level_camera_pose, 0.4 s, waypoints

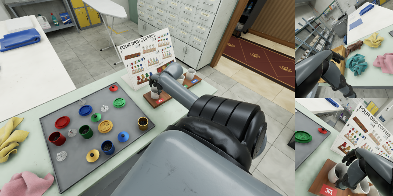R 50 568 542, 0 100 0, -48 0 88, 58, tips 17 9 124, 27 84 125, 6 84 125, -13 40 66. L -586 295 -209, 1 100 0, 89 0 -46, 96, tips 17 13 122, 29 -106 123, 6 -107 125, -18 -107 121. Base. Head -52 50. Camera 659, 0 77 64, 100 0 0
R513642386500600500452500588058t500500500i500500500m500500500r500500500 L354574198501600500589500454096t500500500i500500500m500500500r500500500 B500500500 E500500

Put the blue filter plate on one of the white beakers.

R499633382499600500446500584054t500501500m500499500r500500501
